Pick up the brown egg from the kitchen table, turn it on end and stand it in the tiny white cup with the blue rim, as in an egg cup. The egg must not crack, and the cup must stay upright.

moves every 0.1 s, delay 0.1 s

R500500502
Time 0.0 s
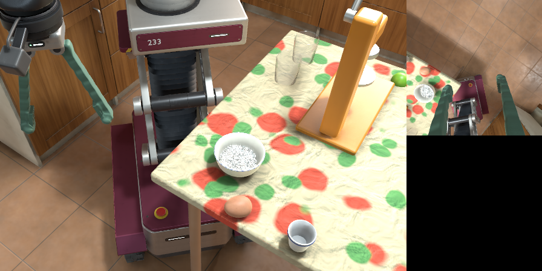C547 R451612360500600501402500482096e462511443

R505503502501503499500
R512510504502508497494
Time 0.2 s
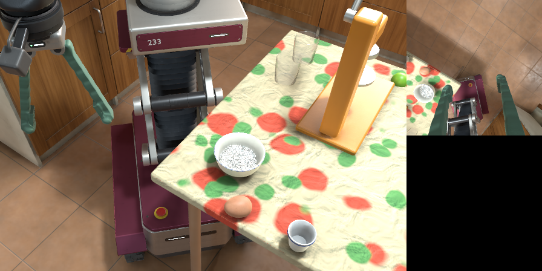C547 R452612360501600501401501484096e462511443

R519516505504513494500
R523520506507518492493
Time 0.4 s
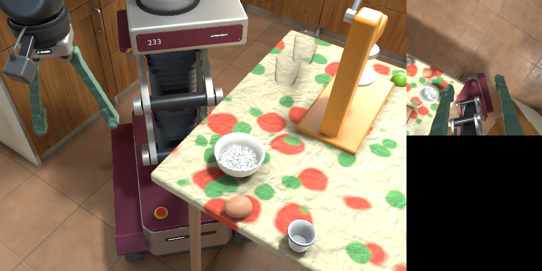C547 R455615361503600503401504490090e463511442

R526523507509521492500
R529525507510522492493
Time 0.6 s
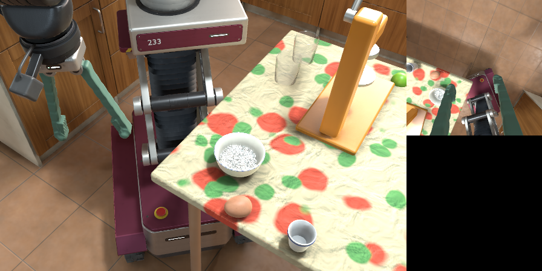C547 R460620362510599508401510505083e463514439

R532526507510522491500
R532527506510522491493
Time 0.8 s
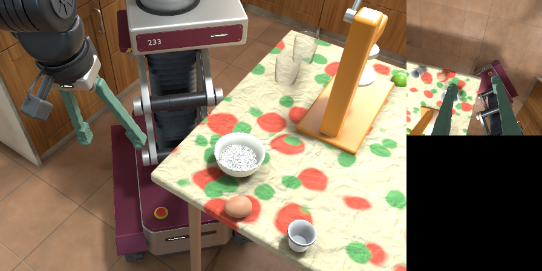C547 R469627363520597515405516527076e463519433

R532528505511521492500
R534528505511521492497
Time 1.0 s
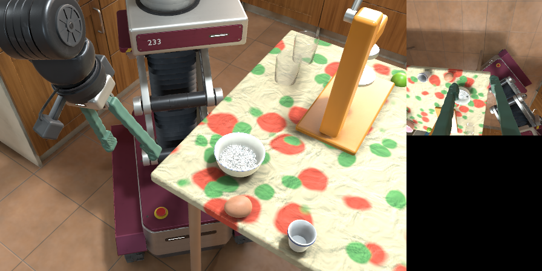C547 R476633364528594519412518544069e463523429

R535528503511521492500
R533527502510521492500
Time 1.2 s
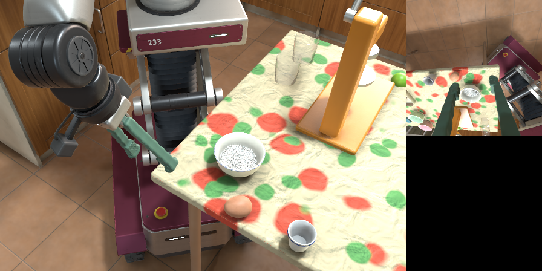C547 R483640364537590522421518559066e464528425

R533527502511522492500
R531525501511522492500
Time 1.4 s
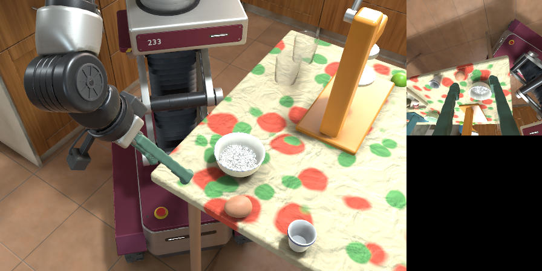C547 R491646364546586522433516573066e464533421

R529523500511521492500
R528522500512521492500
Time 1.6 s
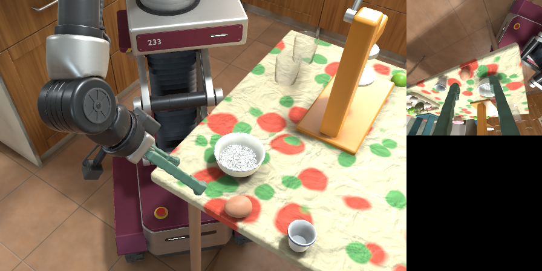C547 R498651364554581522447513584066e463538418

R525519500511519493500
R521516500509516494500
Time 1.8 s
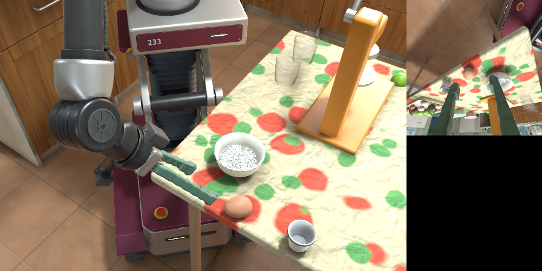C547 R503656363561576521460507592066e462542415

R516512500507512495500
R514511501506509496500
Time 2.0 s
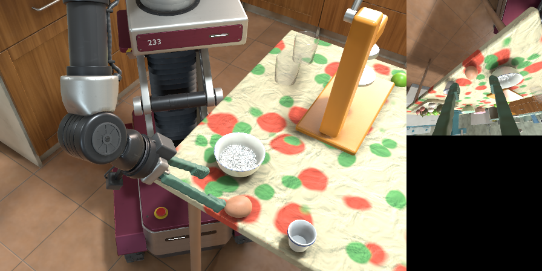C547 R507659363566573519469503595066e462546413

R509507501504506498500
R504502501
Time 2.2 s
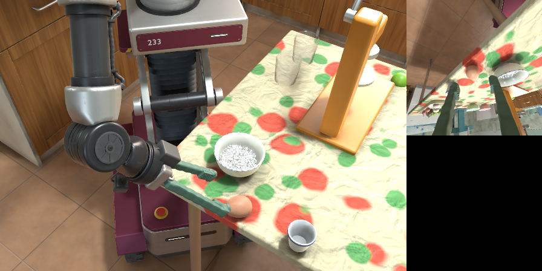C547 R509661363568571519473500596066e462547413

hold
hold
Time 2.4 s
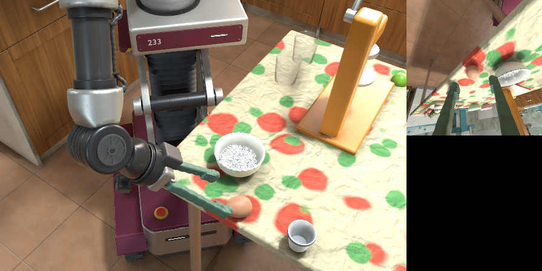C547 R510661363568571518474500597066e462548412

hold
hold
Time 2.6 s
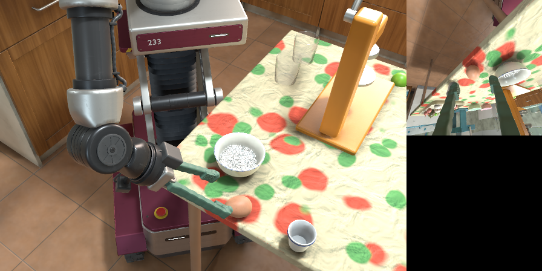C547 R510661363568571518474500597066e462548412

hold
R499498503
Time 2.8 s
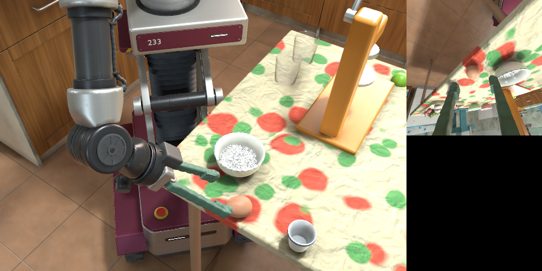C547 R510661363568571518474500597066e462548412

hold
R500498502
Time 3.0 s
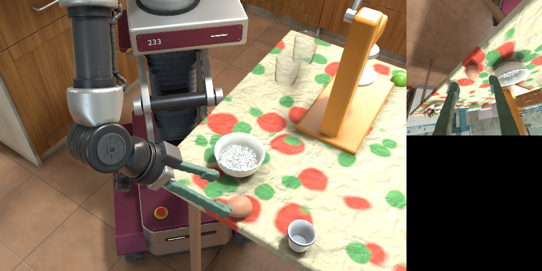C547 R509661363568571518474500597066e462547413

hold
hold
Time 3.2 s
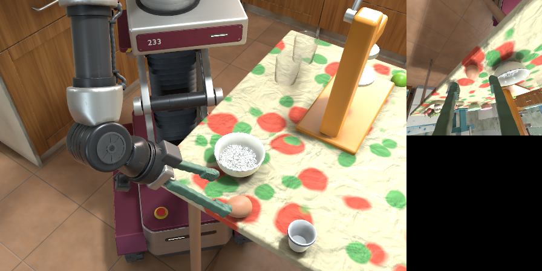C547 R510661363568571518474500597066e462547413

R504508502500500500497
R508517502500500499494
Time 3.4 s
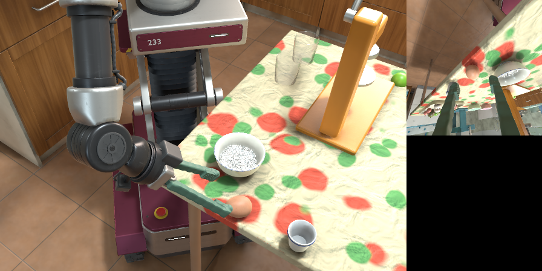C547 R510661363568571518474500597066e462547413

R511523503
R511525503500501500494
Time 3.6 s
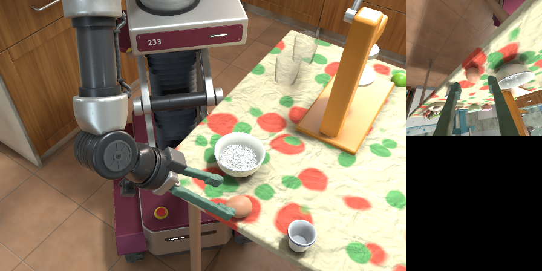C547 R513667364569570519474500597060e462552410

R510521504
R508516504499500500495
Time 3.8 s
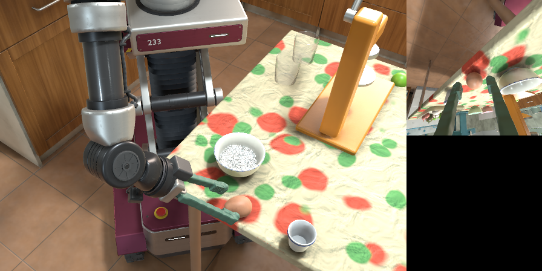C547 R514671364569570518475499597054e463554409

R504510503
R502505502
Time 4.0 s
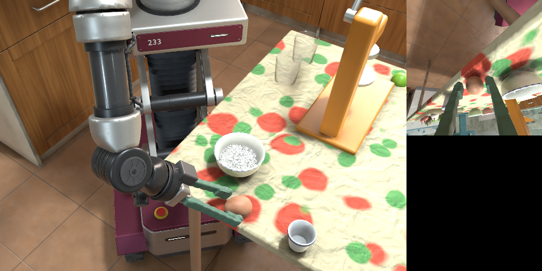C547 R516675365569570518474500597049e464557408

hold
hold
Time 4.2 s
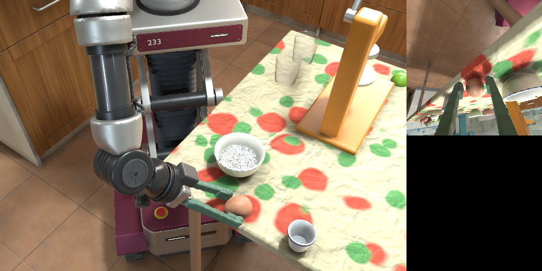C547 R516676365569570518474500597049e464558408

R499499501500501500485
hold
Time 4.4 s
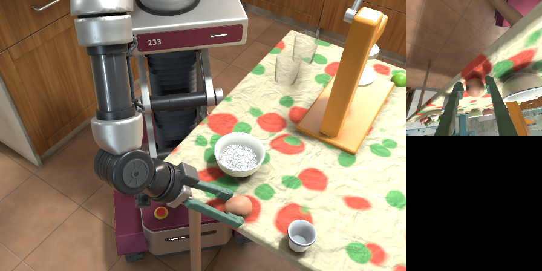C547 R516676365569570518475500597044e464558408

R500499501500500500500
hold
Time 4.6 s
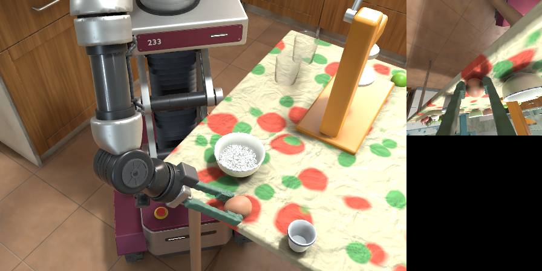C547 R516676364569570518475500597037e464558408

hold
hold
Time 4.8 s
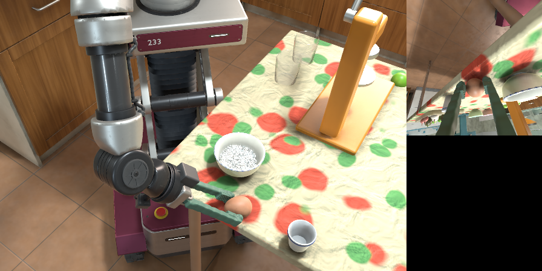C547 R516676364569571518475500597037e464558408

R499493502
R499486502
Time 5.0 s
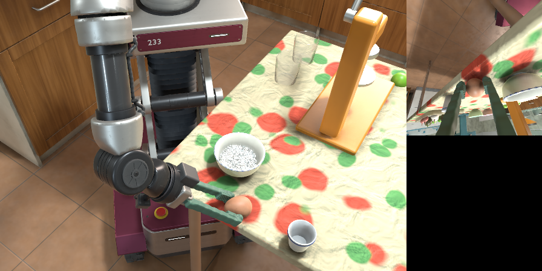C547 R516675364569571518475500597037e464557408

R500477501
R500472502
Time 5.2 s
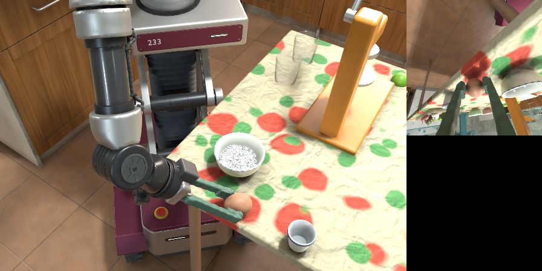C547 R516670364569571518475500597037e464553410

R500480501
R500493502
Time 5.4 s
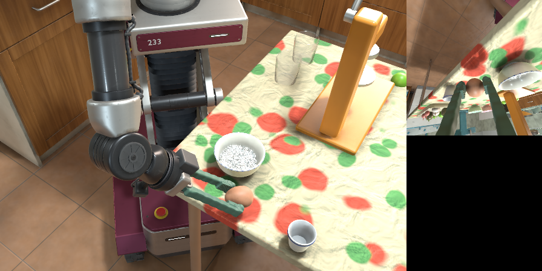C547 R516665365568571518475500597037e464550411

hold
hold
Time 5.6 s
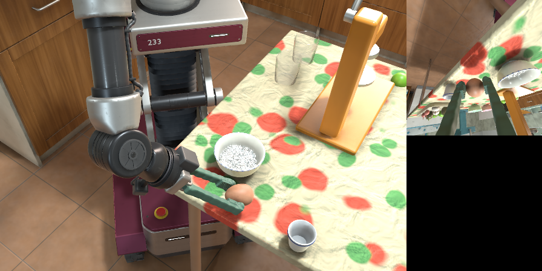C547 R516666364569571518475500597037e464550411

R505494498495497503500
R510489494490494506500
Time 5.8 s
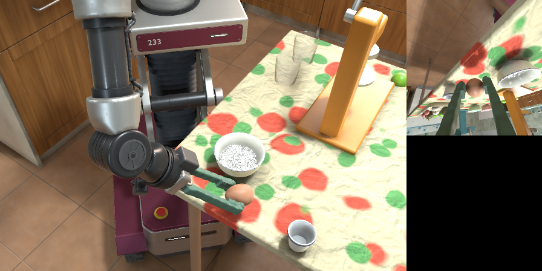C547 R517665364567572517473502596037e465548411

R513487493485490510500
R514487493481487513500
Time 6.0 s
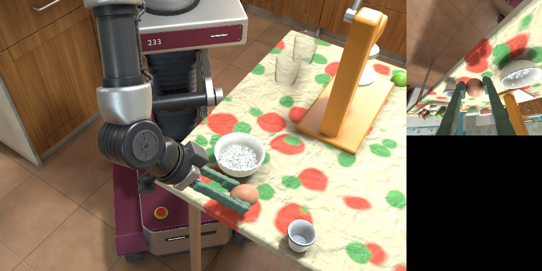C547 R519663363563576515468508595037e468546412

R514487494480485515500
R515487493479484515500
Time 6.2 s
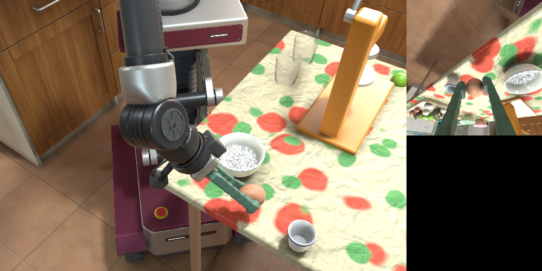C547 R523660360550586508454519587037e478537417

R516488492479484515500
R516490492479485515500
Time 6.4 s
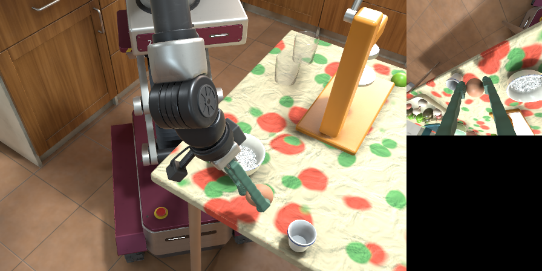C547 R526657358539592499441527576037e485531421

R516491493479485515500
R517492492479484516500
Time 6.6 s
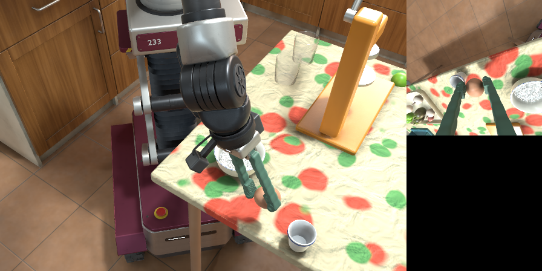C547 R529656357532594491432530567037e489529423

R516494492479485516500
R515495492480485516500
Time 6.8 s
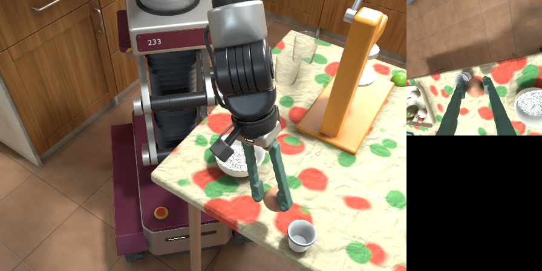C547 R533655355523595479421530553037e497526428

R515497492480484516500
R515498492480485516500
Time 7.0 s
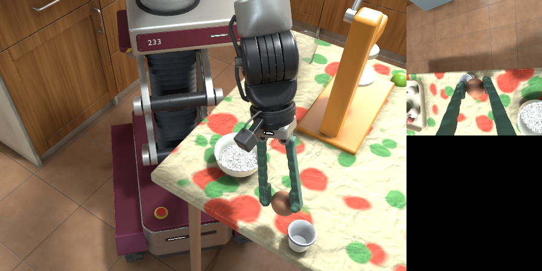C547 R537654352513592464410526535037e511525434

R514499493480485516500
R513499494481486515500
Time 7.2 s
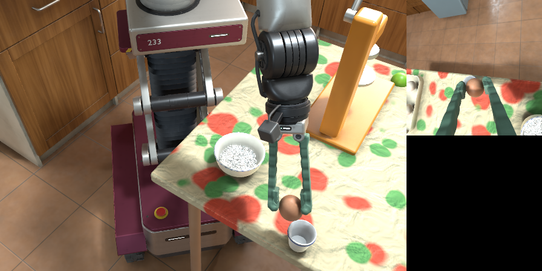C547 R540654350507587452404519521037e522526439

R512499495483487514500
R510500495485489512500
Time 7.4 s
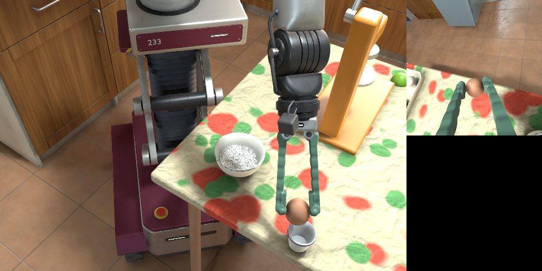C547 R543654348504581442401511508037e533530445

R510501496489493509500
R510501497493495506500
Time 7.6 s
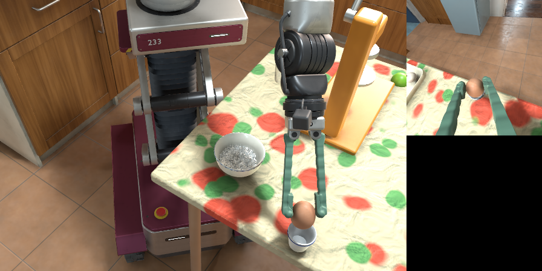C547 R545654347503577436400506502037e537532447

R507500499496497504500
hold
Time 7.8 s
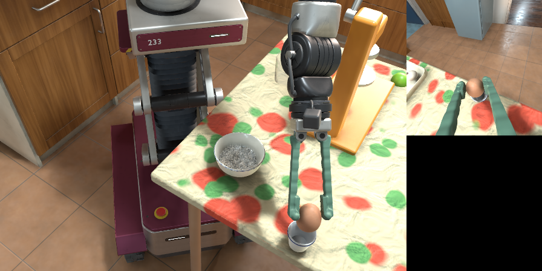C547 R547655347502575433400502499037e543535450

hold
hold
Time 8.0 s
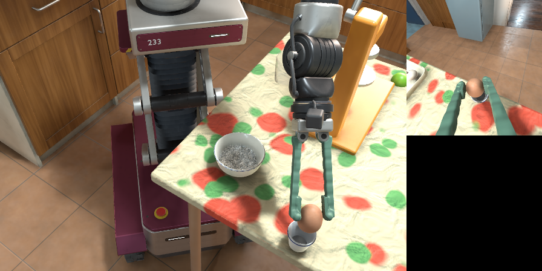C547 R547655346502574433400501499037e545536451

hold
hold
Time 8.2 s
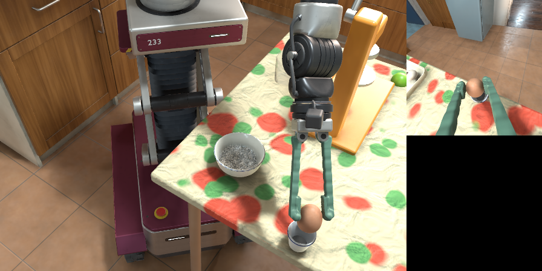C547 R547655346502574433400501499037e545536450

R498506502
R497513502
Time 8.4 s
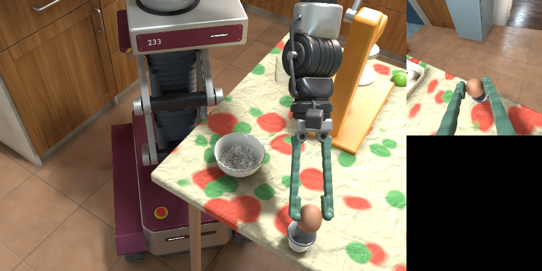C547 R547656347501574433400501499037e545537450

R497517501
R499517501
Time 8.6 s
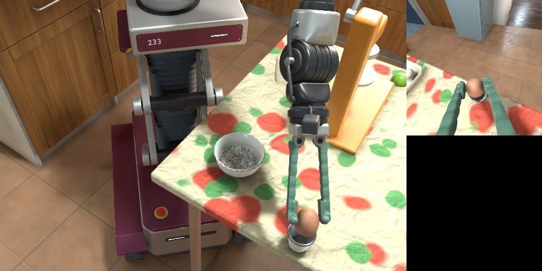C547 R546659347501574433400501499037e545538449

R500514502
R499512502
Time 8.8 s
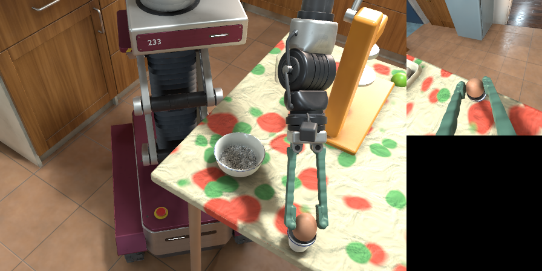C547 R546663347501574433400501499037e546542447

R499508501
R500505501
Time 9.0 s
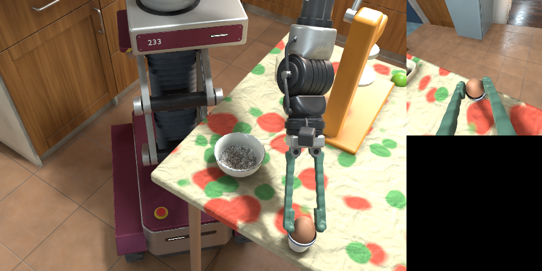C547 R546666346501574433400501499037e547544446

R500502502
hold
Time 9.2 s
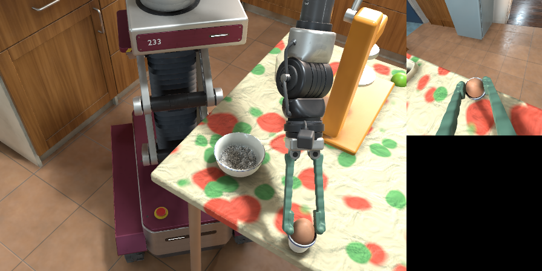C547 R546666347502574433400501499037e547544446

hold
R500500501500500500514
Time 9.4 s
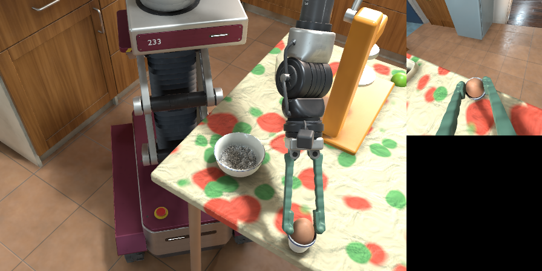C547 R546666347502574433400501499037e547544446

hold
R500499501
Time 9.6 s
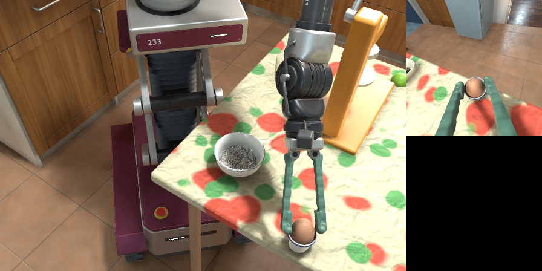C547 R546666347502574433400501499051e547544446

hold
R500497502500500500511
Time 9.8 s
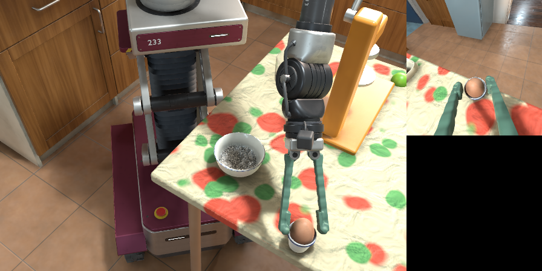C547 R546666347502574433400501499052e547545446

R500488505
R499477508500500500517
